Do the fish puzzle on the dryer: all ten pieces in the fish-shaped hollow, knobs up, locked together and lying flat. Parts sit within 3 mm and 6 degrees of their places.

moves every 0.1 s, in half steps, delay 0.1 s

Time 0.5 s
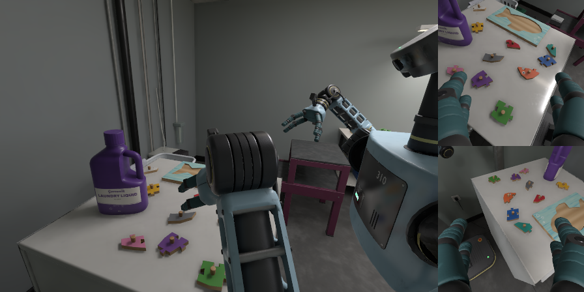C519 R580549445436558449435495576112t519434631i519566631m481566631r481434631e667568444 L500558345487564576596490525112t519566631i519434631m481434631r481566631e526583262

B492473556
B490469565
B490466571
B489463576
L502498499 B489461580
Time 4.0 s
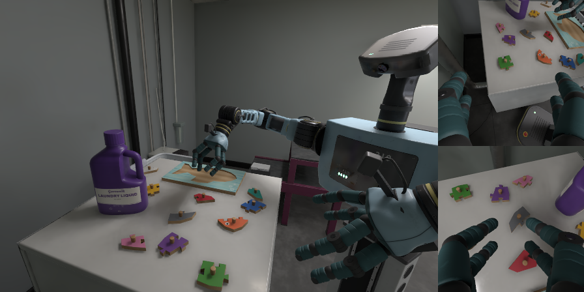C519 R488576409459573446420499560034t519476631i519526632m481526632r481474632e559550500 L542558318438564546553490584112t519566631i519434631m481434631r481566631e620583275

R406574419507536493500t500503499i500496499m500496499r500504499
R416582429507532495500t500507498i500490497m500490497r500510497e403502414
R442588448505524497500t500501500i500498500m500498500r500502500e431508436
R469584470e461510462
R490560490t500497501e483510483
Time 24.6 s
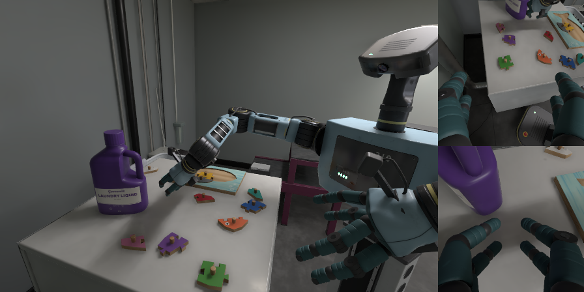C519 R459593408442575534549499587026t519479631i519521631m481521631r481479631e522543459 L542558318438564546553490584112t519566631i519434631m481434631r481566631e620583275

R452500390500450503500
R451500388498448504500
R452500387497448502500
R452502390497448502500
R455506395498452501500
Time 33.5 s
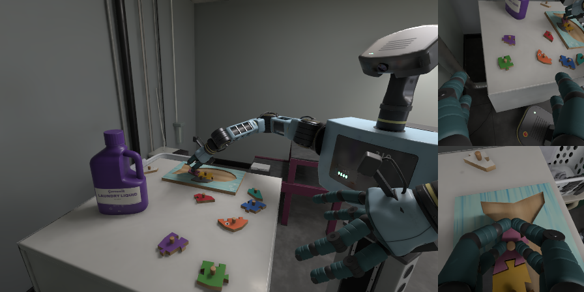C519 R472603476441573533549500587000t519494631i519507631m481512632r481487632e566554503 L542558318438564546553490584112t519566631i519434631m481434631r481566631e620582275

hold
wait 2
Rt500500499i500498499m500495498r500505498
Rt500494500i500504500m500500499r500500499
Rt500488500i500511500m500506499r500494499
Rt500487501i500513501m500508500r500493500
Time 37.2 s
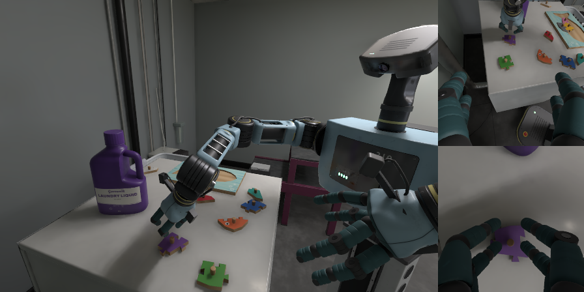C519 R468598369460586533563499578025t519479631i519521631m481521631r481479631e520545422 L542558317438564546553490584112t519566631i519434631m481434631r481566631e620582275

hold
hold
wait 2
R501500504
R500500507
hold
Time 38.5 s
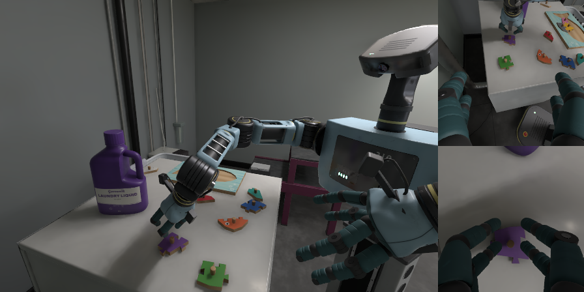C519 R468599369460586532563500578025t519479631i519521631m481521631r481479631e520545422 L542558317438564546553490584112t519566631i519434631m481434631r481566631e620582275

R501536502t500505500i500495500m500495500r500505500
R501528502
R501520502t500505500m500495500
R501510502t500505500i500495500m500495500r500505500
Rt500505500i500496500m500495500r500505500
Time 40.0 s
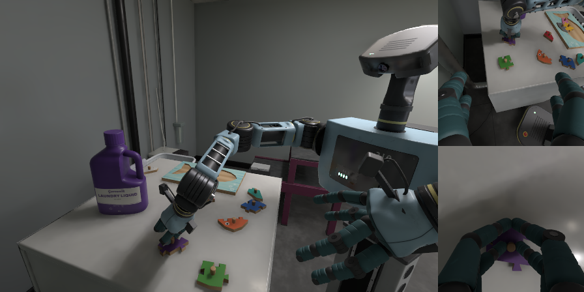C519 R467606369460586532563500578000t519495631i519507630m481513631r481487631e520548422 L542558318438564546553490584112t519566631i519434631m481434631r481566631e620583275

hold
Ri500496499
R502488503
R502466503
R506444513500494500500
R511428529500484500500
R517432549500472500500
R521448568500462500500
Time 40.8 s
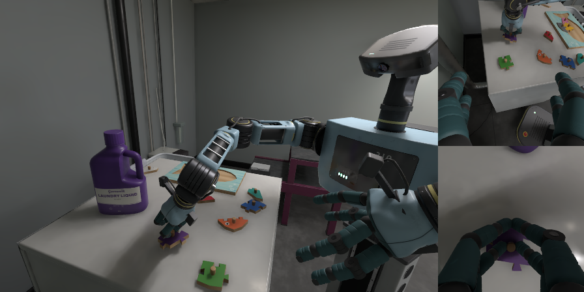C519 R468599370459586531560500580000t519494631i519507631m481513631r481487631e519545425 L542558317438564546553490584112t519566631i519434631m481434631r481566631e620583275

R526470579500454500500
R530484584500452500500
R531492586500450500500
R533494585502450499500
R531496583502450499500
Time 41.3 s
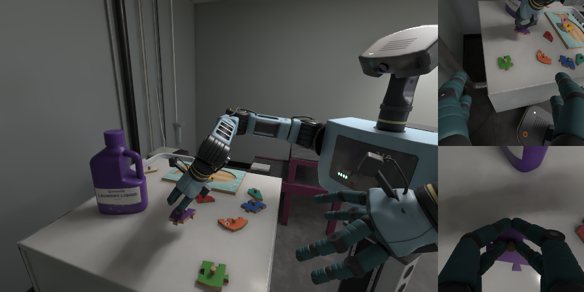C519 R472592385451585517534501594000t519494631i519507631m481513631r481487631e519541449 L542558318438564546553490584112t519566631i519434631m481434631r481566631e620583275

R531498583502450499500
R530500584502452499500
R533498585502452499500
R531498583500452500500
R531498583500450500500
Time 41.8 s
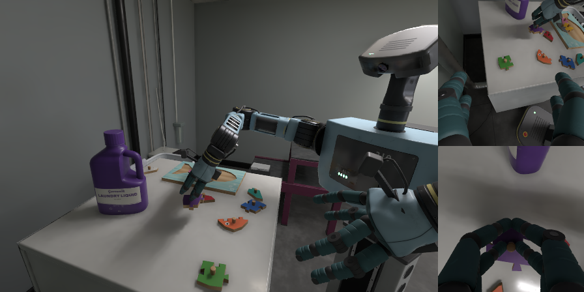C519 R478592401448585500500500600000t519494631i519507631m481513631r481487631e529544474 L542558318438564546553490584112t519566631i519434631m481434631r481566631e620583275

R531498583500450500500
R533498582502450499500
R533498582502450499500
R533500582500450500500
R533500582500450500500
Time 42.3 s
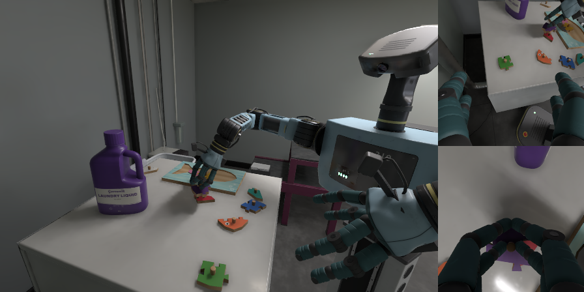C519 R484591417451586482466500594000t519494631i519507631m481513631r481487631e547549494 L542558318438564546553490584112t519566631i519434631m481434631r481566631e620583275

R531500583500450500500
R533500582500450500500e591528532
R533500582500450500500e586532525
R533500582500450500500i500497498
R533500582500450500500
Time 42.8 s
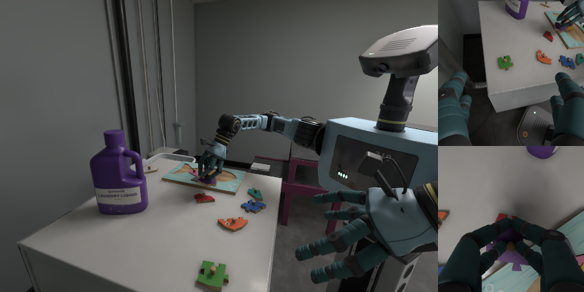C519 R490592434460585467436500577000t519494631i519507631m481513631r481487631e568554504 L542558318438564546553490584112t519566631i519434631m481434631r481566631e620583275

R533500582500450500500
R534502583502450499500
R533504582503450500500
R532508577503452500500
R528516568500460500500
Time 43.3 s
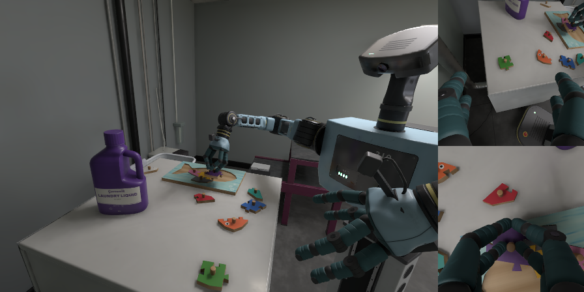C519 R497592450474585455414500551000t519494631i519508630m481513631r481487631e580558506 L542558318438564546553490584112t519566631i519434631m481434631r481566631e620583275

R523526550500470500500e510514498
R516534533502480499500i500496499e506512498
R509534516e504508499
R505528507
hold
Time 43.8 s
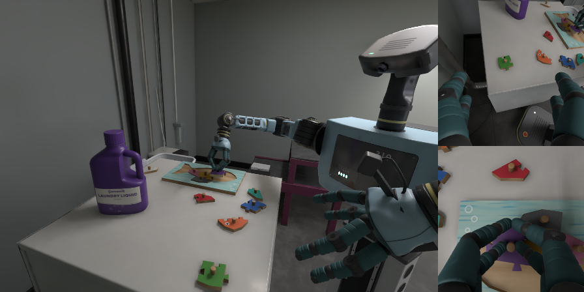C519 R501597460483585451405500532000t519494631i519507631m481513631r481487631e584561505 L542558318438564546553490584112t519566631i519434631m481434631r481566631e620582275

hold
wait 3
Ri500497499
R503498498
R504498495
hold
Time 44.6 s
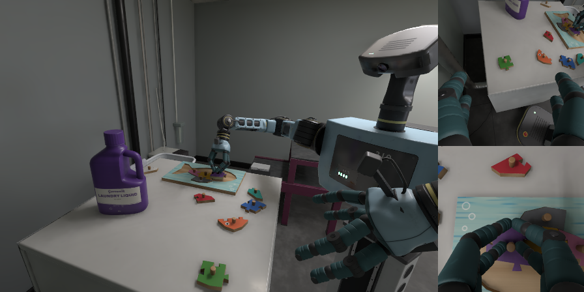C519 R501600460484586451405500531000t519494631i519508631m481513631r481487631e584561506 L542558318438564546553490584112t519566631i519434631m481434631r481566631e620582275

Ri500496498
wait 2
R503500500
R504502499i500497499
R506506501
R504510499
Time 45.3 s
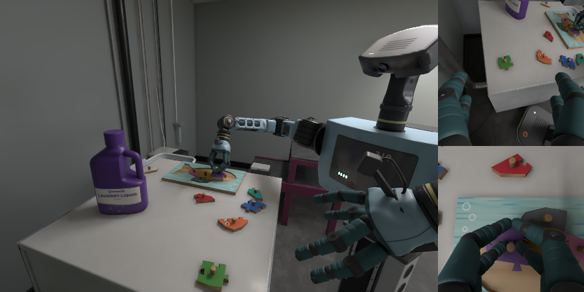C519 R501600460484586451405500531000t519494631i519507631m481513631r481487631e584561506 L542558318438564546553490584112t519566631i519434631m481434631r481566631e620582275

R503512500
R503514500
R503514500
R502514499
hold
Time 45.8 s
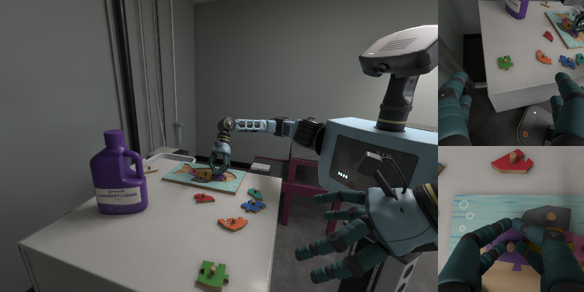C519 R501602460484586451405500531000t519494631i519508631m481513631r481487631e584561506 L542558318438564546553490584112t519566631i519434631m481434631r481566631e620582275

hold
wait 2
Rt500501499i500498499m500496499r500504499
Rt500494500i500504500m500501500r500499500
Rt500487500i500511500m500506500r500494500
Rt500486500i500513500m500507500r500493500
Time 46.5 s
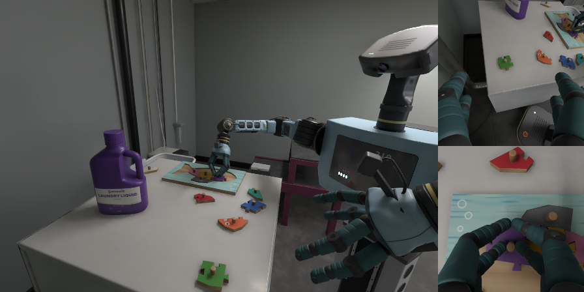C519 R501604460484586451405500531001t519492631i519509631m481514631r481486631e584560506 L542558318438564546553490584112t519566631i519434631m481434631r481566631e620582275

Rm500507500r500493500
Rm500504500r500496500
hold
hold
R504488499
R503468498498498501500
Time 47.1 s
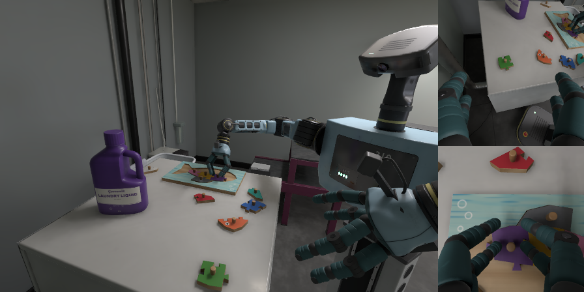C519 R501604460484586451405500531026t519479631i519521631m481521631r481479631e584560506 L542558318438564546553490584112t519566631i519434631m481434631r481566631e620582275

R502452479498496501500
R501446446498494501500
R502454408498490501500e457490498
R501468380496488501500e446490496
R501480365496486501500e431486492
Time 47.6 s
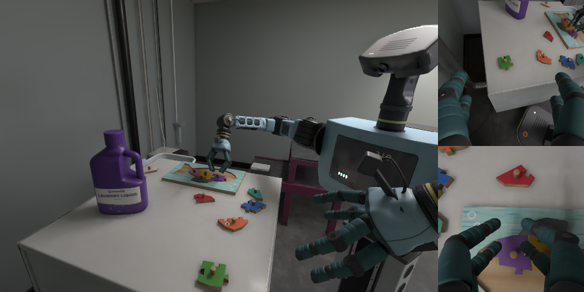C519 R501596453485585450404500529026t519479631i519521631m481521631r481479631e581559506 L542557318438564546553490584112t519566631i519434631m481434631r481566631e620582275

R500488358494484502500e423480488
R502494354494484502500e414474482
R502496354494484502500e406468474
R502498354494484502500e400466465
R501498352494484502500
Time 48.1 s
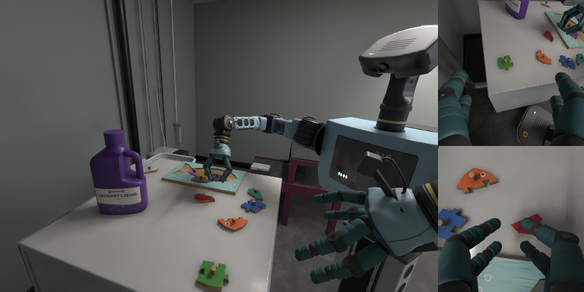C519 R501593425490584447402500519026t519479631i519521631m481521631r481479631e565555503 L542558318438564546553490584112t519566631i519434631m481434631r481566631e620582275

R501498352494484502500
R501498352494484502500
R501498352493484500500
R500498354493484500500e400466414
R500498354493484500500e406466405
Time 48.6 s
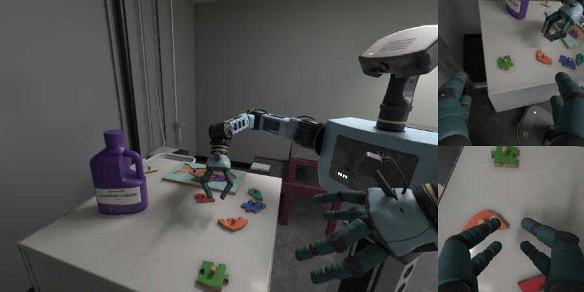C519 R501593396496582443400500507026t519479631i519521631m481521631r481479631e544548492 L542558318438564546553490584112t519566631i519434631m481434631r481566631e620582275

R500498354494486502500e412468393
R500500354494486502500e421472384
R500500354494486502500
R501502355494484502500
R499502356494484502500
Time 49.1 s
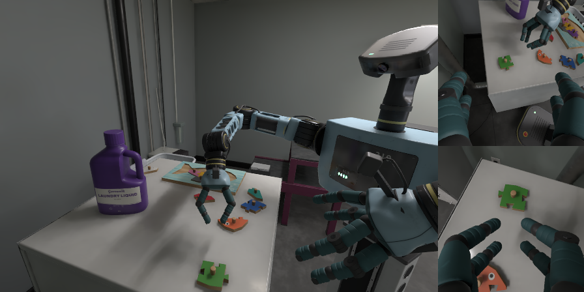C519 R500593367502580441400501497026t519479631i519521631m481521631r481479631e527542470 L542558318438564546553490584112t519566631i519434631m481434631r481566631e620583275

R501512372494486502500
R499524398494490502500
R502530433496494501500
R500522466
hold
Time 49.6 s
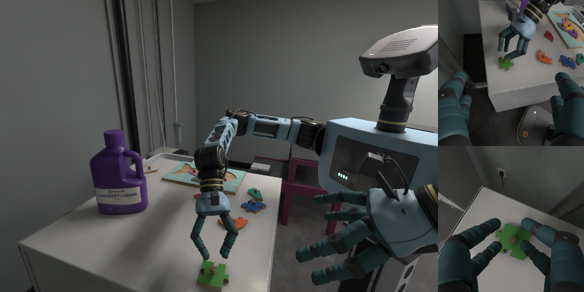C519 R500596342508579439401500487026t519479631i519521631m481521631r481479631e519543449 L542558317438564546553490584112t519566631i519434631m481434631r481566631e620583275

hold
hold
hold
hold
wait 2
R501500504
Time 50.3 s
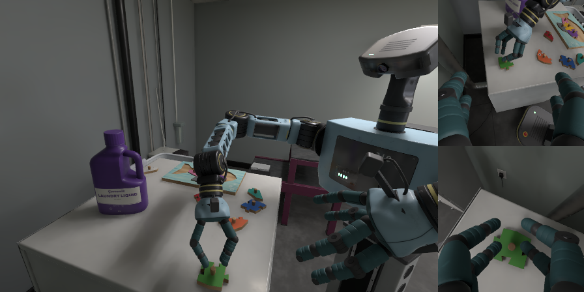C519 R500598341508578438401500487026t519479631i519521631m481521631r481479631e519544447 L542558318438564546553490584112t519566631i519434631m481434631r481566631e620583275

hold
hold
hold
R501512502
R501526502
R501536502
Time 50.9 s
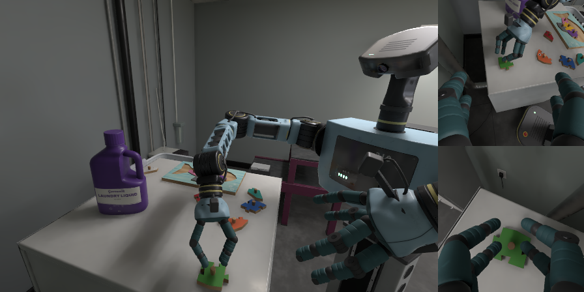C519 R500599341508578438401500487026t519479631i519521631m481521631r481479631e519544447 L542558318438564546553490584112t519566631i519434631m481434631r481566631e620583275

R501536502t500504500i500496500m500495500r500504500
R501528502
R503520500r500504500
Rt500504500i500496500m500495500r500504500
Ri500496500m500495500r500504500
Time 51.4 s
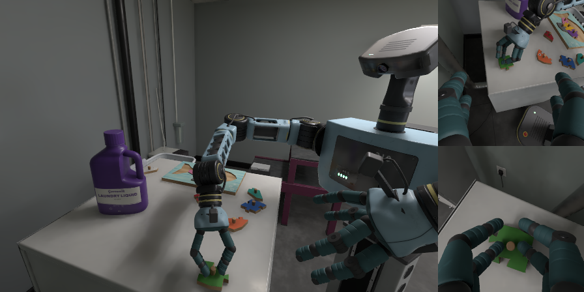C519 R500605341508578438401500487018t519483631i519517631m481517631r481483631e519547447 L542558318438564546553490584112t519566631i519434631m481434631r481566631e620583275

Rt500504500i500496500r500504500
Rt500504500i500496500m500495500r500504500
Ri500496500m500500501r500499500
Rt500504501i500496501m500501500r500499500
Rt500504501i500496501
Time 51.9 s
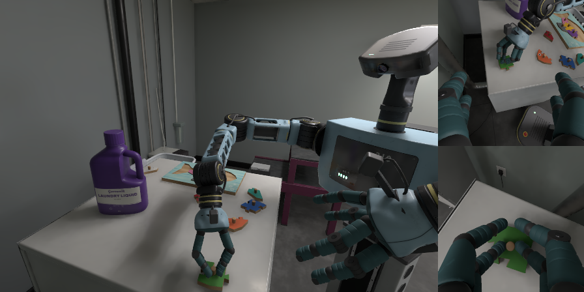C519 R500605341508578438401500487007t519489631i519512631m481513632r481485631e519547447 L542558318438564546553490584112t519566631i519434631m481434631r481566631e620583275

Rt500504500i500496500m500500499
Rt500506500i500494500
Rt500502499i500497499m500496499r500503499
Rt500505498i500492497m500490497r500509497
Rt500502499i500497499m500495500r500505500
Rt500503499i500495498m500497499r500503499
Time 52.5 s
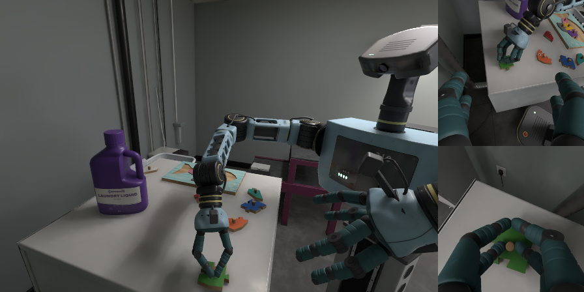C519 R500605341508578438401500487000t519494631i519507631m481512631r481485631e519547447 L542558318438564546553490584112t519566631i519434631m481434631r481566631e620583275

Rt500504499i500494498r500504499
R501496502m500496498r500504498
R501478502
R502454506500502500500e503474508
R501436519500512500500
R501432536500526500500
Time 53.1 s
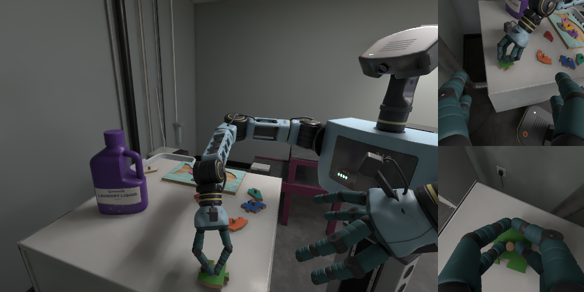C519 R500603341508578438401500487000t519494631i519507631m481512631r481486631e519546447 L542558318438564546553490584112t519566631i519434631m481434631r481566631e620583275

R498446550500538500500t500503498i500495497
R498464560500546500500
R496478564500550500500
R496486564500550500500
R496490564500550500500t500502499
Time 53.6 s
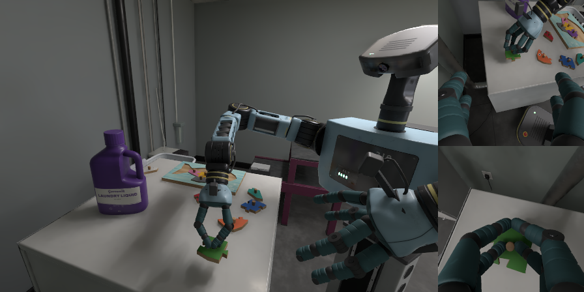C519 R499593350492578438401500512000t519494631i519507631m481512631r481486631e522538458 L542558318438564546553490584112t519566631i519434631m481434631r481566631e620583275

R496494564500550500500i500496498
R496496567500552500500
R496496567500552500500
R496496567500552500500
R496498567500552500500
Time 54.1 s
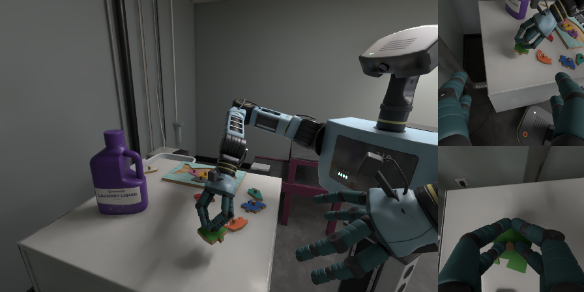C519 R497592363471578444411500546000t519494631i519507631m481512631r481486631e527536468 L542558318438564546553490584112t519566631i519434631m481434631r481566631e620583275

R496498567500552500500
R496498567500552500500e517500527
R497496566500550500500
R497496566500550500500t500502499
R498498567502552499500
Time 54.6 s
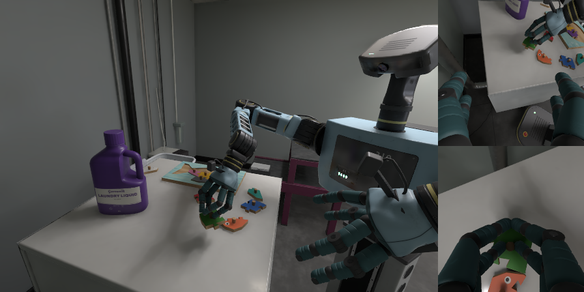C519 R495591377454578457432500574000t519494631i519507631m481512631r481486631e531537475 L542558318438564546553490584112t519566631i519434631m481434631r481566631e620582275

R498498567502552499500
R500500569502552499500
R500498569500552500500
R502500569500552500500
R502498569500552500500
